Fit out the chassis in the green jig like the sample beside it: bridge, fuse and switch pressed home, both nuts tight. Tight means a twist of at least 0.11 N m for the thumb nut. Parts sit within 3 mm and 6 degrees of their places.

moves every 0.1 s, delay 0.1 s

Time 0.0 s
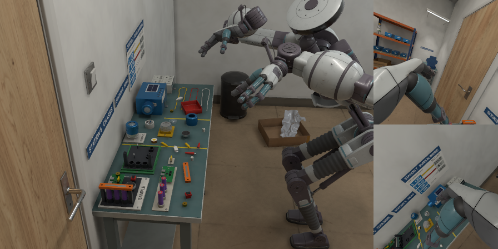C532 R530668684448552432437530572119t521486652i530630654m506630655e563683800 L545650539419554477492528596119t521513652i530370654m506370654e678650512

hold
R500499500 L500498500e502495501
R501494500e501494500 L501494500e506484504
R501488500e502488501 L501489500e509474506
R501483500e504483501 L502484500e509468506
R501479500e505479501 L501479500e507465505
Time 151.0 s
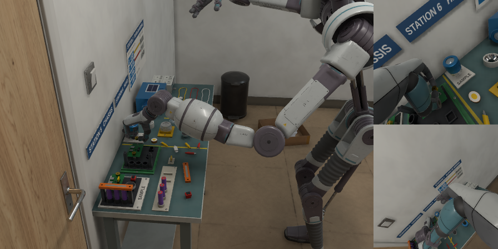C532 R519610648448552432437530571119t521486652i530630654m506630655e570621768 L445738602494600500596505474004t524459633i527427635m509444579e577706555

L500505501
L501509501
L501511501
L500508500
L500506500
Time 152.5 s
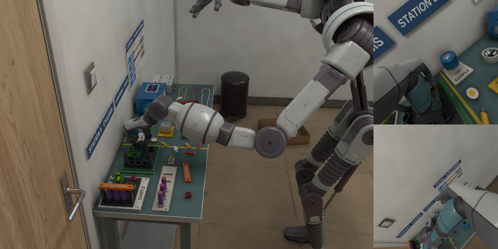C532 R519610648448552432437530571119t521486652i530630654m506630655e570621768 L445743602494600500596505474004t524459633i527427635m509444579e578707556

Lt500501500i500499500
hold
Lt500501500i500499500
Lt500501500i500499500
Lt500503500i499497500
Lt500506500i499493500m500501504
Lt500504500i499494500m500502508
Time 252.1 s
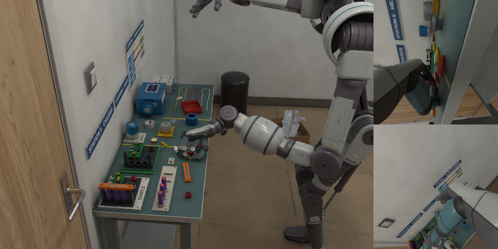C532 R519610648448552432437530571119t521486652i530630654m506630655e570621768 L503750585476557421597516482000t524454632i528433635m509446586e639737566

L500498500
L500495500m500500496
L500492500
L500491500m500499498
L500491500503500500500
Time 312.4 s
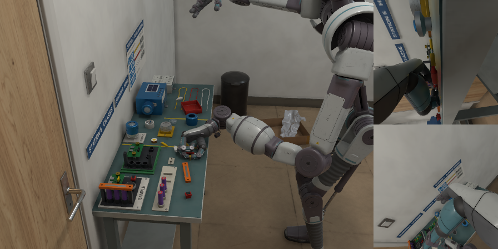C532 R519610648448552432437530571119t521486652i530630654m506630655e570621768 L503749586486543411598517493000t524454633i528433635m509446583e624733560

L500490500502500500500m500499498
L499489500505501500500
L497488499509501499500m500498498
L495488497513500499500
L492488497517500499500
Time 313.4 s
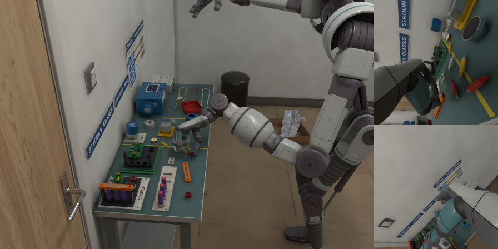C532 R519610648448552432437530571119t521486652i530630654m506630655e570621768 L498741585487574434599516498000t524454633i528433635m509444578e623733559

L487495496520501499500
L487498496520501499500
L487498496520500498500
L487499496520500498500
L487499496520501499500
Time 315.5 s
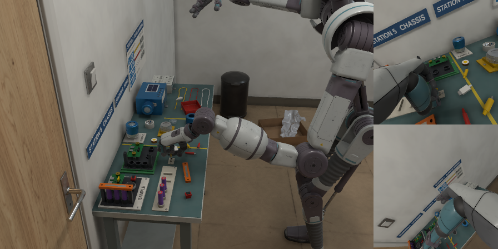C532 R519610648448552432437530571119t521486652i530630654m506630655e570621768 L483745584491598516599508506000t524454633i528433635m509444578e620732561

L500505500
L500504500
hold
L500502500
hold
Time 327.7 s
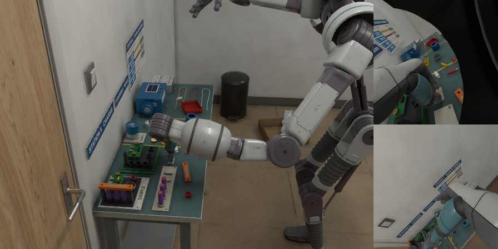C532 R519610648448552432437530571119t521486652i530630654m506630655e570621768 L484743584500600504498504400005t522460653i524424655m509446593e586705538

Lt501490497i501509497
L499500500m500500496
Lt501491498m500500496
Lm500500496
Lm500500496
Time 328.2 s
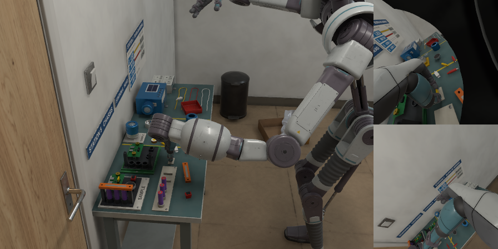C532 R519610648448552432437530571119t521486652i530630654m506630655e570621768 L483743584500600504498504400003t522459652i524425654m509446587e586705538

hold
Lt501485496i502514496m500500496
L500501500t502479493i503520493
L500502500i504521493m500499497
L500504500t503478493i504521492
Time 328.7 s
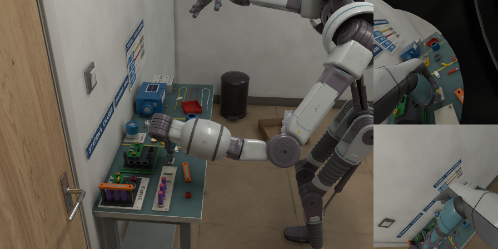C532 R519610648448552432437530571119t521486652i530630654m506630655e570621768 L483743584500600504498504400002t521459653i524426654m509446581e586705538

L500505500m500499498
L501506500i503521492m500499499
L501506500
L500506499
hold
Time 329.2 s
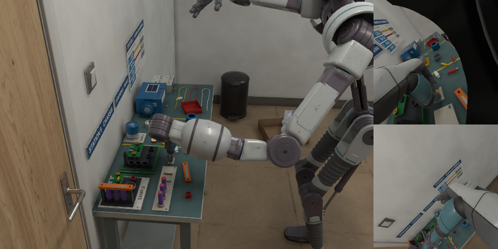C532 R520610648448552432437530571119t521486652i530630654m506630655e570621768 L483744584500600504498504400003t521458653i525426654m509444579e586705538

hold
L500506500t504475491i504525490
L500507500t505470488i505530487
L501509500t505469487i504531486
L501510500
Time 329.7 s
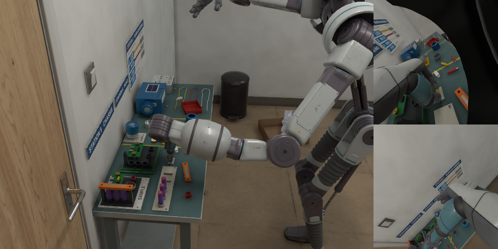C532 R520610648448552432437530571119t521486652i530630654m506630655e570621768 L483744584500600504498504400003t521458652i524426654m509444579e586705539

L500511499
L500512500
L500512500500500499500
hold
hold
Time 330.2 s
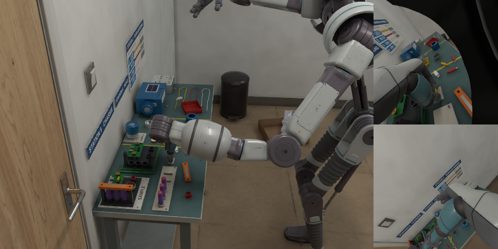C532 R520610648448552432437530571119t521486652i530630654m506630655e570621768 L483745584500600505498505400003t521458652i524426654m509444579e586705539

hold
L500507500t504472489i505529488
L500504500t503477492i504523491
L500503500t503481494i502520493
L500501500t502487496i500514495
Lt501495499i502505499
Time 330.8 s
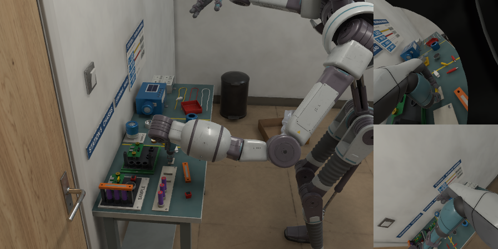C532 R519610648448552432437530571119t521486652i530630654m506630655e570621768 L483744584500600505498505400003t520458652i524426654m509444579e586706539

Lt500499500i501500500
Lt500500499i501500500
Li501500500
Lt500501500i501500500
Lt500502500i501498499
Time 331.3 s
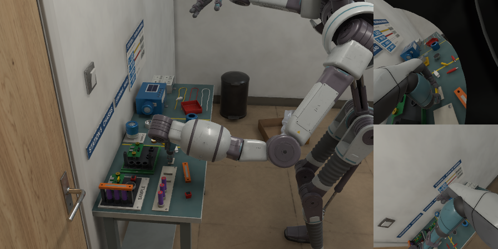C532 R519610648448552432437530571119t521486652i530630654m506630655e570621767 L483744584500600505498505400006t520460652i525424655m509444579e586705539

Lt500502500
Li501498500
L500499500500498500500i499499500m500501504
L500497500500497500500t501501501i498499501m500500507
L500497500500497500500t501502501i497499500m500500507
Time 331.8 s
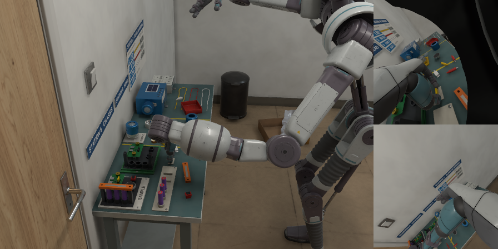C532 R519610648448552432437530571119t521486652i530630654m506630655e570621767 L483744584500600505499505400009t520462652i527421655m509445580e586706539

Lm500500507
L500500500m500501506
Lm500500503
Lt501497500i500503500m500500504
Lt501496500i500504500
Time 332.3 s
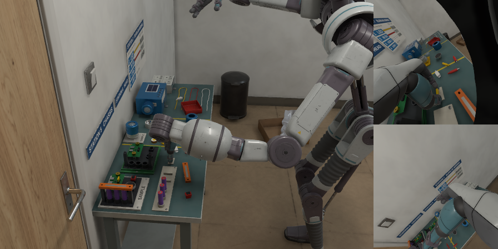C532 R519610648448552432437530571119t521486652i530630654m506630655e570621768 L483743584500600505502505400011t521464653i524420655m509445590e586706538

Lt500496500
Lt500497500i500504500
Lt500499500i500502500
Lt501495498i501506498m500500497
Lt501490497i502509497m500501496
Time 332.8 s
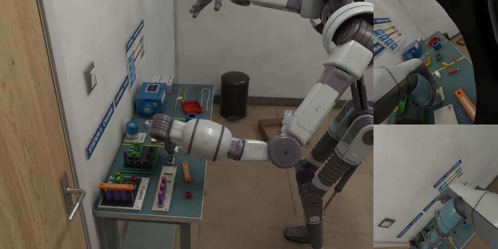C532 R519610648448552432437530571119t521486652i530630654m506630655e570621768 L483743584500600505502505400006t521460653i524424655m509445593e586706538

Li502510497m500501496
Lt501490497m500500496
Lm500500496
Lm500500496
Li501510497m500500496
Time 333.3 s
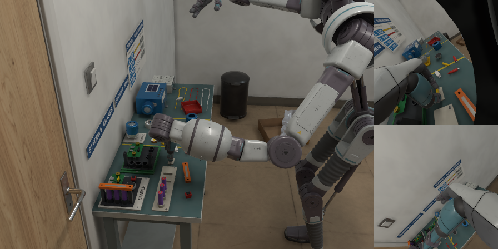C532 R519610648448552432437530571119t521486652i530630654m506630655e570621768 L483743584500600505502505400003t522459652i524425655m509446587e586706538

hold
Lm500500496
L500499500
L500498500m500499497e500501503
L500497500
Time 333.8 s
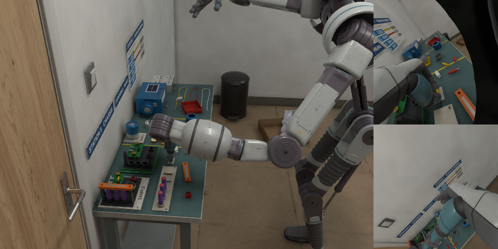C532 R519610648448552432437530571119t521486652i530630654m506630655e570621768 L483743584500600505502505400003t522459652i524425654m509446582e586706538

L500497500
hold
hold
hold
L500497500
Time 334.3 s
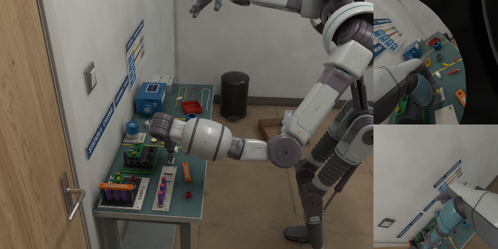C532 R519610648448552432437530571119t521486652i530630654m506630655e570621768 L483742584500600505502505400004t522459652i524425654m509445580e586706539

L500493500
L498487501499500500500
L494483503498500500500
L483477506497499500500
L472474510495499500500
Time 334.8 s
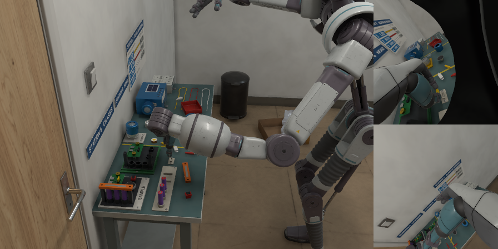C532 R519610648448552432437530571119t521486652i530630654m506630655e570621768 L482737584500600503502503400004t522459652i524425654m509445580e585704539

L462475514494499500500
L456479516493499501500
L451484517492499501500
L451489517492499501500
L456499515492498501500
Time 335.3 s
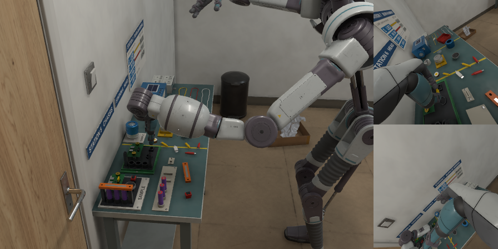C532 R519610648448552432437530572119t521486652i530630654m506630655e570620767 L463727590500600493503493400004t522459652i524425654m509445580e566691549

L464508512493498502500
L478515508495499502500
L491516503
L499512500
hold
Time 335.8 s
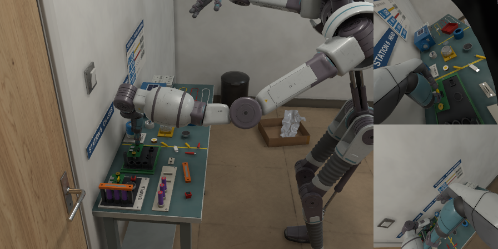C532 R519610648448552432437530571119t521486652i530630654m506630655e570621768 L448731595500599484505484401004t522459652i524425654m509445580e554680561

hold
hold
L500501500
hold
hold
L500500499
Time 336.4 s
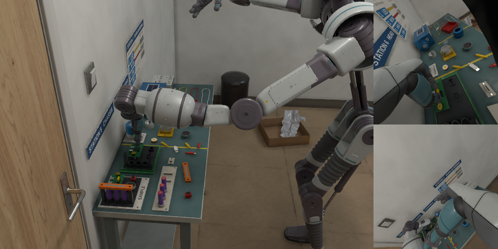C532 R519610648448552432437530571119t521486652i530630654m506630655e570621768 L448732595499599484506484401004t522459652i524425654m509445580e554681561

hold
hold
hold
L499505503495500501500
L498509505491499501500
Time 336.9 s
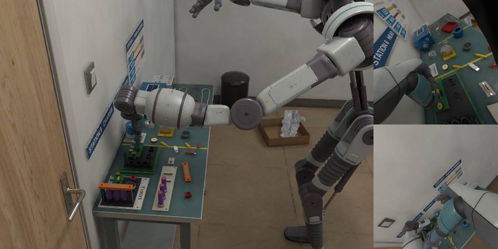C532 R519610648448552432437530571119t521486652i530630654m506630655e570621768 L448732594499599484506484402004t522459652i524425654m509445580e554681561

L499509505492499501500
L499507502
L500506499
L500505499
L500502499
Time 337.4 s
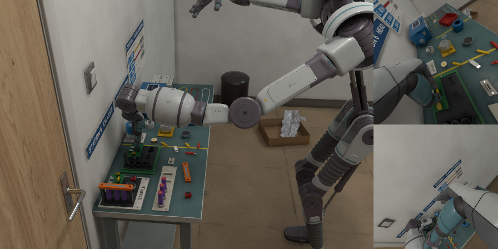C532 R519610648448552432437530571119t521486652i530630654m506630655e570621768 L448736595498597475507475403004t522459652i524425654m509445580e554681563

L500502500
hold
hold
hold
hold
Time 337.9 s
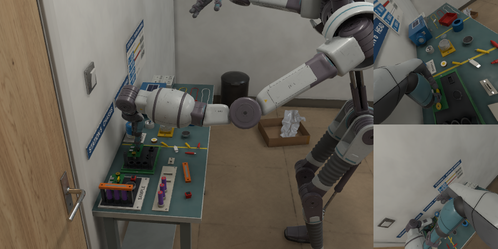C532 R519610648448552432437530571119t521486652i530630654m506630655e570621768 L448736595498597475507475403004t522459652i524425654m509445580e554681563

L501500500501500500500
L501500501503500500500
L501500500505500499500
L500500499507500499500
L500500497510500499500
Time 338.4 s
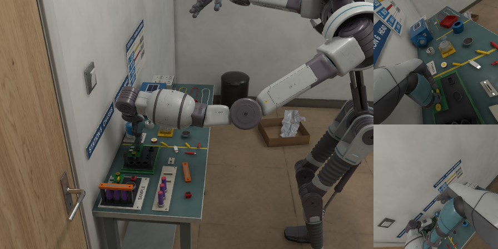C532 R519610648448552432437530571119t521486652i530630654m506630655e570621768 L448736595499598480507480402004t522459652i524425654m509445580e554682562

L499500495513500499500
L500501494514500498500
L499502494513500499500
L500502496510500499500
L500502497506500499500
